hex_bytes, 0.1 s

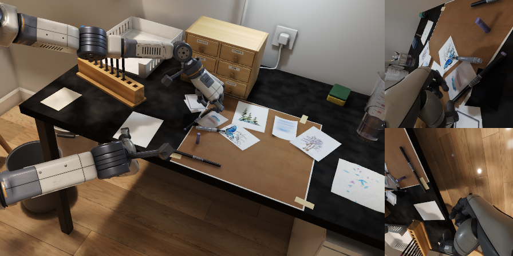R -94 583 625, -14 11 98, 17 98 -9, 12, tips 17 27 106, 17 66 107, 6 43 75, -10 40 66, -21 39 59. L 134 693 933, 20 94 27, -80 -1 60, 10, tips 18 -29 106, 18 -65 107, 6 -43 75, -10 -40 66, -21 -39 60. Camera 712, 7 64 76, 99 -11 0

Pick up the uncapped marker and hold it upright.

800800800800800800DE080080080080080080080080080080080080080080080080E812824800800800E3F800800800800800800800800800800800800800800800
